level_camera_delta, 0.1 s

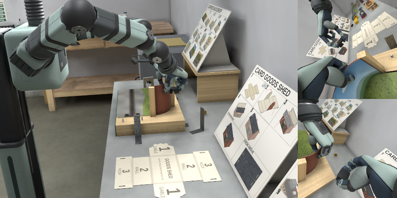R 72 401 1166, -14 95 28, 88 0 47, 26, tips 13 17 105, 20 56 105, 5 56 105, -9 37 47. L 43 444 1281, 4 100 0, -62 3 78, 0, tips 13 -32 104, 19 -44 105, 5 -42 105, -8 -31 50. Base. Camera 590, -2 35 94, 100 5 0

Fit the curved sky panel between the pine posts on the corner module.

R500500500500500500485t500509499i499495499m501496498r500500500 L501504500500500501500t500491497i499505498m500505498r500499501 B500500500
